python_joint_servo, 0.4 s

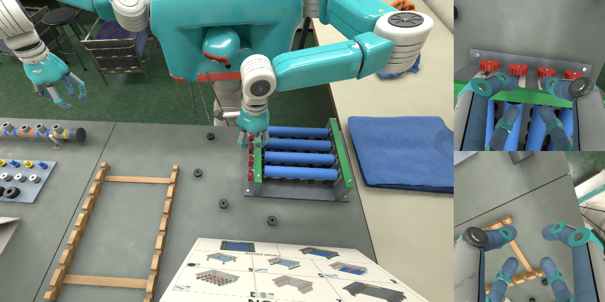R joints 62 116 -50 128 113 -85 -71, 302 -439 1000, 1 -1 -100, -23 97 -1, 40, tips 0 -27 123, 27 0 123, 0 27 123, -27 0 123. L joints 94 35 -80 105 -86 82 -46, 396 50 897, 0 -1 -100, -70 -71 0, 36, tips 0 25 123, 25 0 123, 0 -25 123, -25 0 123. Torso joints 383. Base. Camera 787 -23 1417, -56 0 -83, 5 100 -3
right.servo_j([1.074, 2.019, -0.878, 2.237, 1.971, -1.481, -1.238])
right.gripper.move(0.040)
right.move_thumb(0.000, -0.027, 0.123)
right.move_index(0.027, 0.000, 0.123)
right.move_middle(0.000, 0.027, 0.123)
right.move_ring(-0.027, 0.000, 0.123)
left.servo_j([1.632, 0.616, -1.400, 1.838, -1.503, 1.430, -0.803])
left.gripper.move(0.036)
left.move_thumb(0.000, 0.025, 0.123)
left.move_index(0.025, 0.000, 0.123)
left.move_middle(0.000, -0.025, 0.123)
left.move_ring(-0.025, 0.000, 0.123)
torso.move(0.383)
base.move(0.000, 0.000, 0.000)

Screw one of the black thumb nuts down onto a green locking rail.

right.servo_j([1.074, 2.023, -0.879, 2.239, 1.973, -1.478, -1.240])
right.gripper.move(0.041)
right.move_index(0.028, 0.000, 0.123)
left.servo_j([1.676, 0.274, -1.427, 1.445, -1.508, 1.414, -0.101])
left.gripper.move(0.037)
left.move_index(0.026, 0.000, 0.123)
base.move(0.000, 0.000, -0.001)
